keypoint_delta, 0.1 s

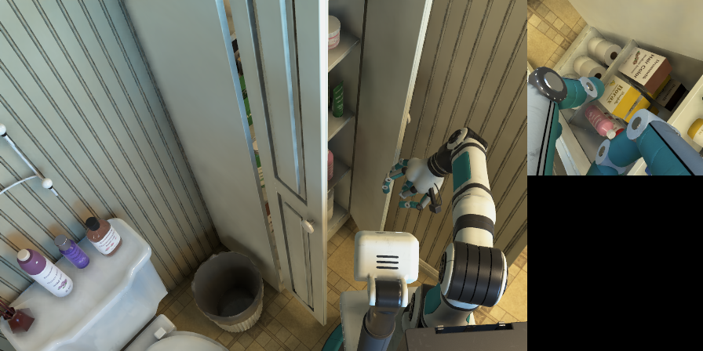R 228 1296 699, -55 84 -1, -53 -33 78, 61, tips 0 -28 147, -20 7 93, 17 23 147, -35 48 147, -56 -18 147. Camera 2146, -8 85 51, 100 10 0

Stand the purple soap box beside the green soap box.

R500511500t500500500i500500500m500500500r500500501l500500500
